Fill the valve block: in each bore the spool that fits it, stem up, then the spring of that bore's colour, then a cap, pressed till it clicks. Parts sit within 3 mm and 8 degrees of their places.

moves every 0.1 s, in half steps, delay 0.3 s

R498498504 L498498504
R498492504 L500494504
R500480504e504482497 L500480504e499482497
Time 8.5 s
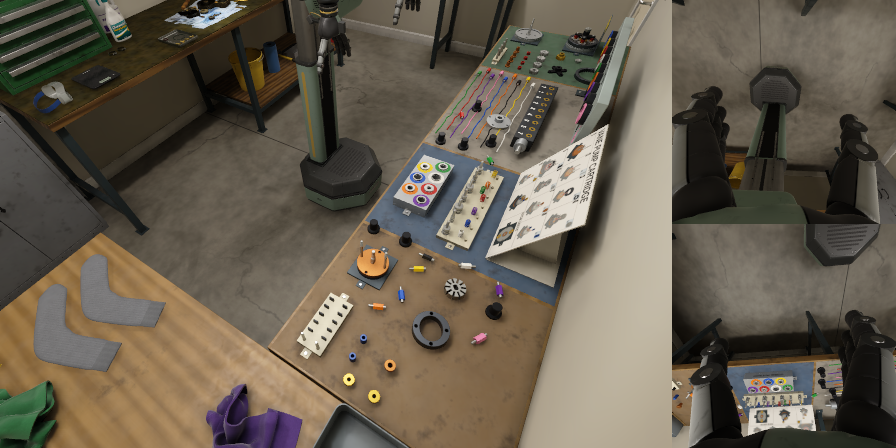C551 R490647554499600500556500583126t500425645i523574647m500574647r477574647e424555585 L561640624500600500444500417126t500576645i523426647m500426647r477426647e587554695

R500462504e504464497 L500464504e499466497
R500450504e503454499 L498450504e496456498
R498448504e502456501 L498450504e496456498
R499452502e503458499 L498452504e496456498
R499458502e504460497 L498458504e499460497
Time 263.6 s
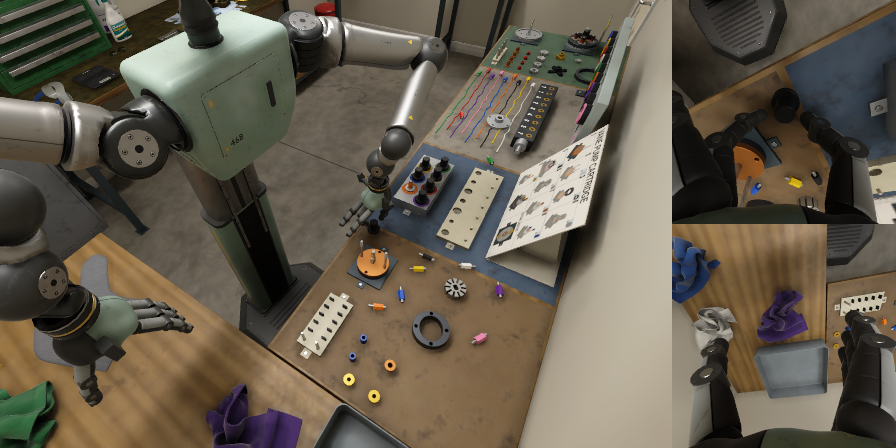C551 R416631296499600500563500578126t500425645i523574647m500574647r477574647e353539331 L520716424495600498589505545035t500527645i523398630m500474646r477397629e557617485

Lt500495500m500504500
Lt500495500m500504500r500499499
Lt500495500m500504500
Lt500499500m500500501
Lt500497499i500501501m500505499r500499499
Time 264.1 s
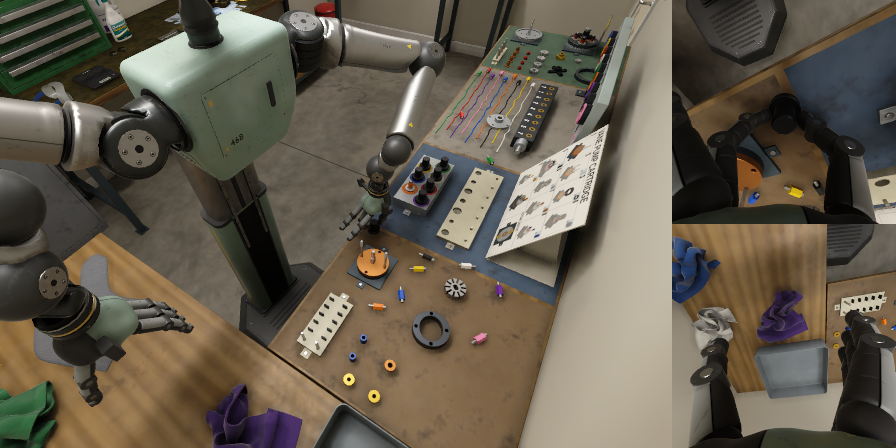C551 R416631296499600500563500578126t500425645i523574647m500574647r477574647e353539331 L520719424495600498589505545025t500522645i523397628m500479646r477399630e557618485

Lt500494497i500504504m500510496r500502502
Lt500493497i500508506m500512495r500506505
L499498502t500492497i500507506m500512496r500508506
L499488502i500506505r500508506
L499470502i500507505r500506505
L505452509r500507504
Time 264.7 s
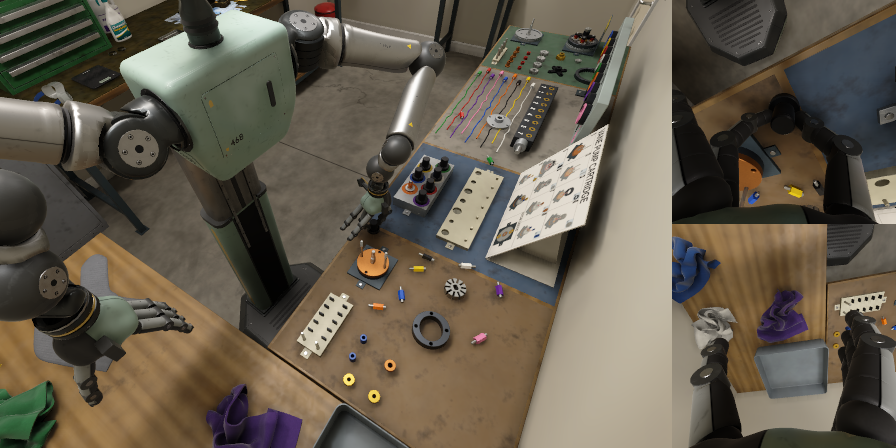C551 R416631296499600500563500578126t500425645i523574647m500574647r477574647e353539331 L520719424495600498589505545021t500520645i523403634m500481646r477402633e557618485

L515434519e506456525
L532430536i500506503r500502501e503434544
L548436553i500506504e492432570
L559450565i500506504
L565466572i500506503r500495497
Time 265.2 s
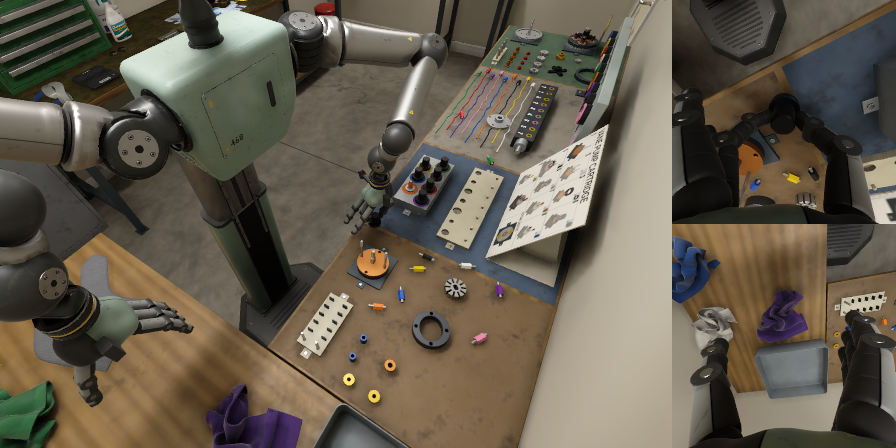C551 R416631296499600500563500578126t500425645i523574647m500574647r477574647e353539331 L524705428496600497589505545021t500520645i523411640m500481646r477416643e558609491

L567476576i500502501
L569480577
L567484571i500501500
L561488566
L549496555503500499500
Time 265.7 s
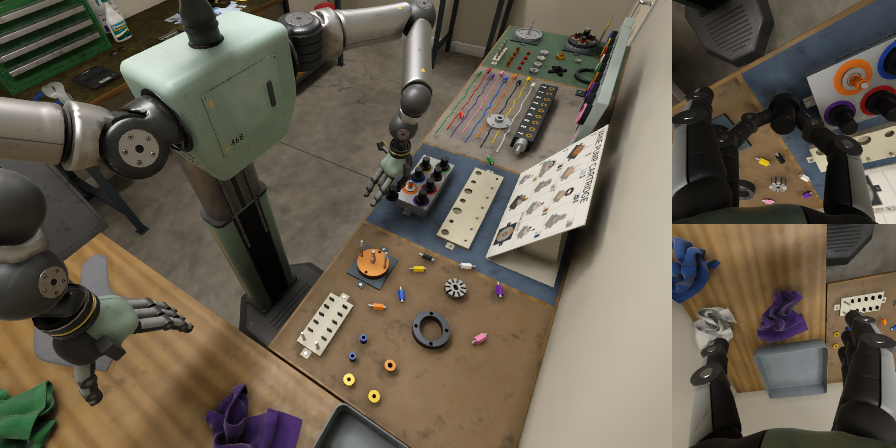C551 R416631296499600500563500578126t500425645i523574647m500574647r477574647e353539331 L541696447495600497589505545021t500520645i523418644m500481646r477412641e548599517

L532508538i500503501
L517512520
L505506507
hold
hold
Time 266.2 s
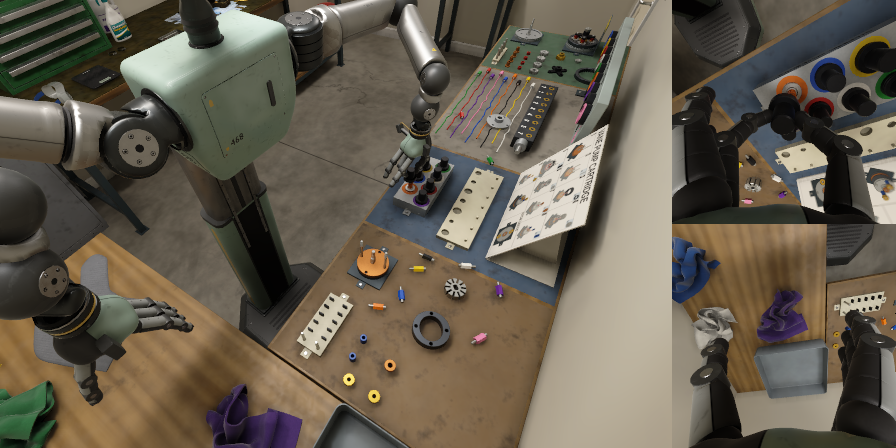C551 R416631296499600500563500578126t500425645i523574647m500574647r477574647e353539331 L553696459495600498589505545021t500520645i523421645m500481646r477412640e541598527

L497498501
hold
L499506502
L501518503498500499500
L499526502
